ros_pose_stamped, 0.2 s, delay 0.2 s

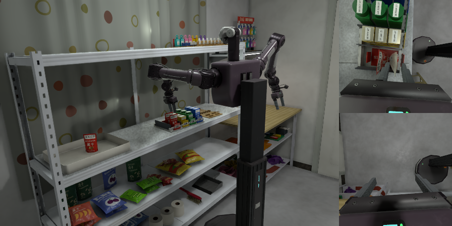R 72 -592 125, -29 -9 -95, -20 98 -4, 110. L 494 168 154, 4 -25 -97, -100 -10 -1, 32. Base. Camera -1035 1256 633, 80 -55 -26, -58 -82 -5
right_pose: {position: {x: 0.0724, y: -0.5924, z: 0.1252}, orientation: {x: 0.097, y: -0.984, z: 0.033, w: 0.148}}
right_gripper: {position: 0.1100}
left_pose: {position: {x: 0.4939, y: 0.1677, z: 0.1539}, orientation: {x: 0.734, y: -0.668, z: 0.098, w: 0.079}}
left_gripper: {position: 0.0322}
base: {forward: 0.0000, left: 0.0000, turn_left: 0.000}

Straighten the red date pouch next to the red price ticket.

right_pose: {position: {x: 0.0721, y: -0.5921, z: 0.1254}, orientation: {x: 0.097, y: -0.984, z: 0.033, w: 0.148}}
left_pose: {position: {x: 0.4929, y: 0.1672, z: 0.1498}, orientation: {x: 0.737, y: -0.666, z: 0.098, w: 0.056}}
base: {forward: 0.0001, left: 0.0002, turn_left: 0.000}
